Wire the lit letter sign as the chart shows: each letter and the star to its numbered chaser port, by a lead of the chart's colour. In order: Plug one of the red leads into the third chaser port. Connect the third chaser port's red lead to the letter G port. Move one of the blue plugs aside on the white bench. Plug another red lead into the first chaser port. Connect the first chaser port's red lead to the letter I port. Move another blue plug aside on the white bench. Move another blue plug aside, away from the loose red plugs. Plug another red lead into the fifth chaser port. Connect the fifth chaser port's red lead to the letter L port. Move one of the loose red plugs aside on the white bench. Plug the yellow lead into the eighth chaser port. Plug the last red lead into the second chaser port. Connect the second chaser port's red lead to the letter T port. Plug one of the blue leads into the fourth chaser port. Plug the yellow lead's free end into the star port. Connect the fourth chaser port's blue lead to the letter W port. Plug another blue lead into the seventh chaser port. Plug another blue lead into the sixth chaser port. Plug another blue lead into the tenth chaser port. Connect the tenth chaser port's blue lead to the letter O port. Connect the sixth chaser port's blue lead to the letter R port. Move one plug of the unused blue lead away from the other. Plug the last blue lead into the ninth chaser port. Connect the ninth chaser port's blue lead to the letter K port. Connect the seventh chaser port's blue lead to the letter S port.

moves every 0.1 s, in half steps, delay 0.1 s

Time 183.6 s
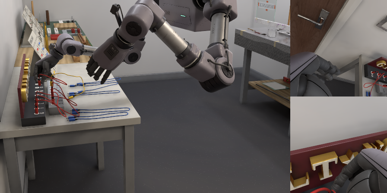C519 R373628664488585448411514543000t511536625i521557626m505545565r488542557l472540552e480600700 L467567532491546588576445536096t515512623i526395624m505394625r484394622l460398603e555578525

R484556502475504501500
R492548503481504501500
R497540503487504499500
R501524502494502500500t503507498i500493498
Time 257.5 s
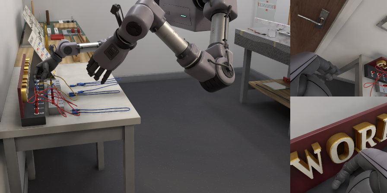C519 R363637697484574435414521546010t515529624i522564625m505544572r489540565l473537559e474589726 L467567532491546588576445536096t515512623i526395624m505394625r484394622l460398603e555578525

R541468485524454506500i500499500
R553480476526448507500i500499500
R559486474524446508500
R558490472522446509500t500501500
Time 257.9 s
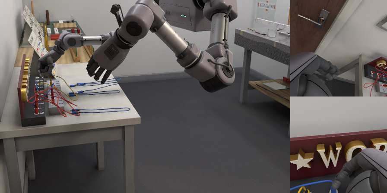C519 R372629695501585447402511516011t515528624i522564625m505544574r489540566l473537559e476585734 L467567532491546588576445536096t515512623i526395624m505394625r484394622l460398603e555578525

R562492471523444511500
R564492470521444511500
R564494472519444512500
R566494471518442515500
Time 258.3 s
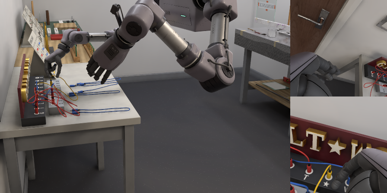C519 R386627689511593465403503478010t515529624i522564626m505544574r489540566l473537559e481582741 L467567532491546588576445536096t515512623i526395624m505394625r484394622l460398603e555578525

R566496470516444515500
R566496470514444516500
R568496471513444517500
R569498473511446517500
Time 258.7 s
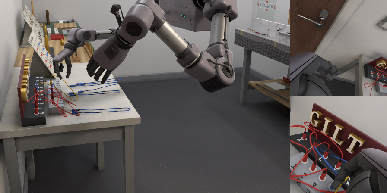C519 R399627684510598481419497441010t515529624i522564626m505544574r489540566l473537559e485579746 L467567532491546588576445536096t515512623i526395624m505394625r484394622l460398603e555578525

R569498473509446518500
R570498470508446521500
R571500472506444521500
R571502474504446522500
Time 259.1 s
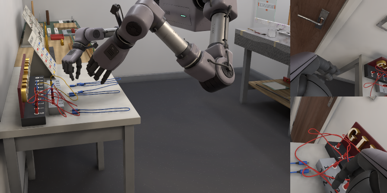C519 R414626678501600491449492414010t515529624i522564626m505544574r489540566l473537559e489576752 L467567532491546588576445536096t515512623i526395624m505394625r484394622l460398603e555578525

R573500473503446525500
R573502473501446525500
R574504475499446526500
R572504476499450526500
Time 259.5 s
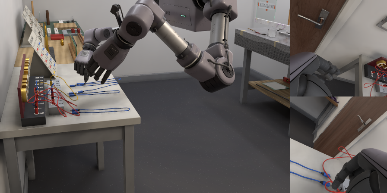C519 R429626673486599490488489401010t515529624i522564626m505544574r489540566l473537559e494573756 L467567532491546588576445536096t515512623i526395624m505394625r484394622l460398603e555578525

R573506478497450527500
R573510478493450528500
R573512478491450529500
R573514478490452531500
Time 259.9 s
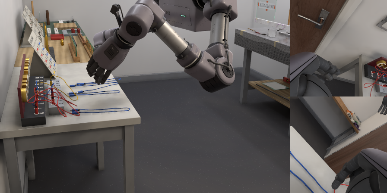C519 R443628668471594480526488404010t515529624i522564626m505544574r489540566l473537559e501571759 L467567532491546588576445536096t515512623i526395624m505394625r484394622l460398603e555578525

R573518478488452532500
R573524479486452533500
R570530481486454533500
R566536482486458531500
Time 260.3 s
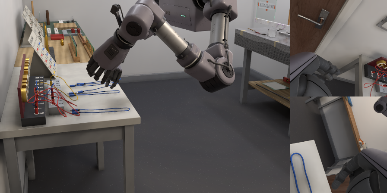C519 R456631663461584463556490417010t515529624i522564626m505544574r489540566l473537559e512574758 L467567532491546588576445536096t515512623i526395624m505394625r484394622l460398603e555578525

R562542484485462529500
R551548488487470524500
R537552491490478519500
R523552492494484513500
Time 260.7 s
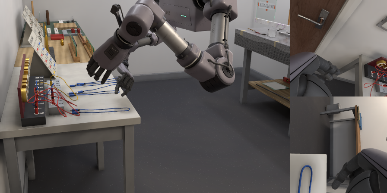C519 R470640659457570443578497437010t515529624i522564626m505544574r489540566l473537559e527581751 L467567532491546588576445536096t515512623i526395624m505394625r484394622l460398603e555578525

R513548495496490508500
R504544499
R501542502
R500536500
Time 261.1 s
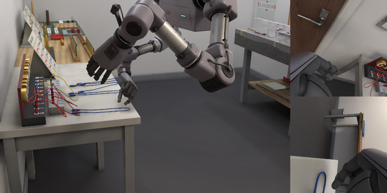C519 R472649657457566439581500442010t515529624i522564626m505544574r489540566l473537559e533587743 L467567532491546588576445536096t515512623i526395624m505394625r484394622l460398603e555578525

R502528499
R511514494
R521504488
R536500482
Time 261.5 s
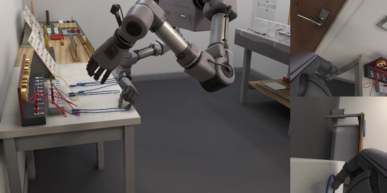C519 R473655657457566439581500442009t515529624i522563625m505544574r489540566l473537559e535590739 L467567532491546588576445536096t515512623i526395624m505394625r484394622l460398603e555578525

R547500478
R559502480i500502500
R565502485
R566508495i500503501
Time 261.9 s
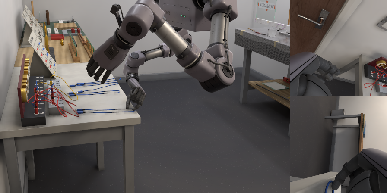C519 R482655653457566439581500442009t515529624i522563625m505544574r489540566l473537559e546590732 L467567532491546588576445536096t515512623i526395624m505394625r484394622l460398603e555578525

R564512500
R557512505i500501500
R550508507i500499500
R543508506
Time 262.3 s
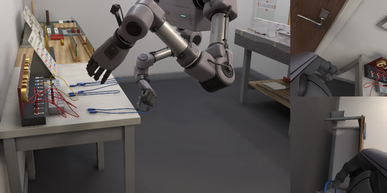C519 R497657653457566439581500442011t514529624i522565626m505544574r489540566l473537559e559586727 L467567532491546588576445536096t515512623i526395624m505394625r484394622l460398603e555578525

R529502504
R509486501
R487470500499502498500
R464462500499506498500
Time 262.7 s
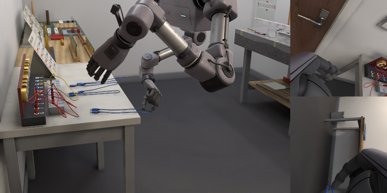C519 R501656653457566439581500442010t515529624i522564626m505544574r489540566l473537559e564583726 L467567532491546588575445536096t515512623i526395624m505394625r484394622l460398603e555578525

R443462502497510499500
R422468503497514497500
R405476503495518498500
R394484503495524498500
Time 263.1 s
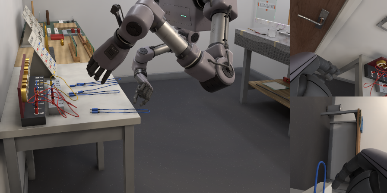C519 R488648654453566442576497435010t515529624i522564626m505544574r489540566l473537559e556583733 L467567532491546588575445536096t515512623i526395624m505394625r484394622l460398603e555578525

R396494502494528496500
R399498499492534495500
R404500495491542493500
R414504491490550491500
